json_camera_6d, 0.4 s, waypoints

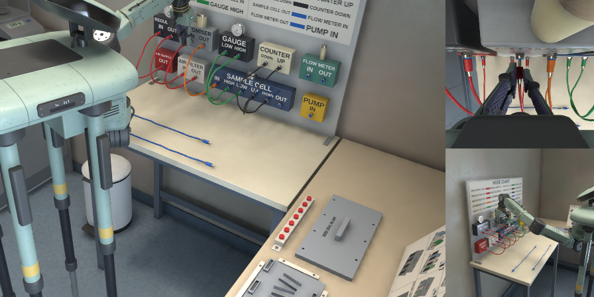R -151 -445 1979, 7 67 74, 86 33 -38, 11. Base. Camera 984, 8 -84 -54
{"arm": {"position": [-0.151, -0.445, 1.979], "rotation": [0.498, -0.669, 0.551, 0.864, 0.331, -0.380], "gripper": 0.011}, "base": [0.000, 0.000, 0.000]}

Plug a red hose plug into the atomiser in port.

{"arm": {"position": [-0.141, -0.452, 1.994], "rotation": [0.495, -0.684, 0.535, 0.865, 0.328, -0.380], "gripper": 0.000}, "base": [0.000, 0.000, 0.000]}
